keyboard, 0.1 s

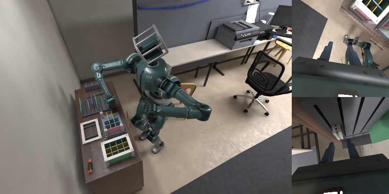R -362 1101 1041, -29 62 73, -93 -1 -37, 36. L 28 897 557, 0 100 0, -67 0 75, 44. Base. Camera 1975, 0 72 69, 100 1 0

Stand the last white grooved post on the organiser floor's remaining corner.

-
